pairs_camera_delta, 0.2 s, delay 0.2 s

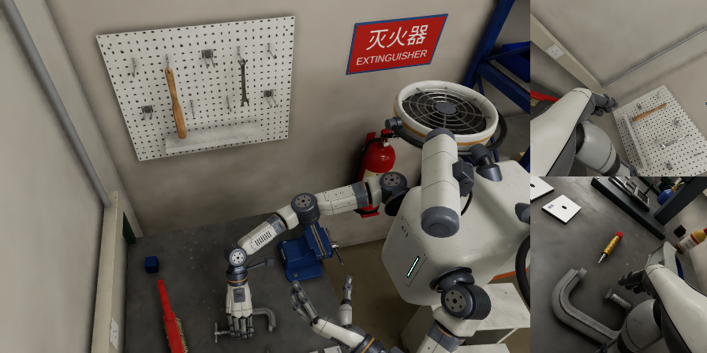R -60 445 1142, 2 72 70, 12 69 -71, 96, tips 15 -11 123, 21 103 125, 4 105 125, -12 105 122, -28 104 103. L 126 237 796, -12 -82 55, 99 -10 6, 96, tips 15 12 123, 21 -106 124, 4 -106 125, -13 -107 122, -28 -104 102. Camera 1168, 0 -69 -72

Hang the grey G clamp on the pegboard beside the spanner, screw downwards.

R: position x=+1 y=+8 z=+8 rotation rx=+0.0 ry=-0.3 rz=-0.3 thumb thumb_x=-1 thumb_y=+1 thumb_z=+1 index index_x=+0 index_y=+1 index_z=+0 middle middle_x=+0 middle_y=+0 middle_z=+0 ring ring_x=+0 ring_y=+0 ring_z=+0 | L: position x=+0 y=+0 z=+0
